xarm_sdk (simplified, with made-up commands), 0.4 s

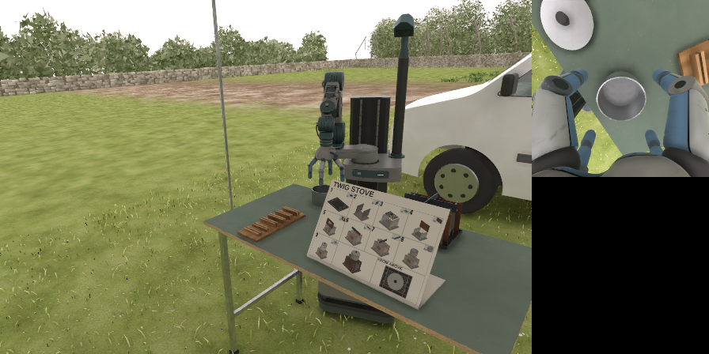R 349 -152 923, 0 0 -100, -7 -100 0, 143, tips 0 -81 158, 80 0 158, 0 81 157, -81 0 158. Base. Camera 1945 173 1479, -88 -35 -32, -36 93 -5
arm.set_servo_cartesian([348.6, -151.9, 923.1, -179.9, -0.1, -4.2])
arm.set_gripper_position(756)
arm.move_thumb(0.0, -80.8, 157.7)
arm.move_index(80.4, 0.0, 157.8)
arm.move_middle(0.0, 80.8, 157.5)
arm.move_ring(-80.6, 0.0, 157.6)
base.move(0.0, 0.0, 0.0)

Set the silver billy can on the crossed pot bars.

arm.set_servo_cartesian([337.6, -165.6, 920.2, -179.9, -0.2, -4.9])
arm.set_gripper_position(759)
arm.move_thumb(0.0, -81.0, 157.7)
arm.move_index(80.8, 0.0, 157.7)
arm.move_middle(0.0, 81.4, 157.8)
arm.move_ring(-80.8, 0.0, 157.8)
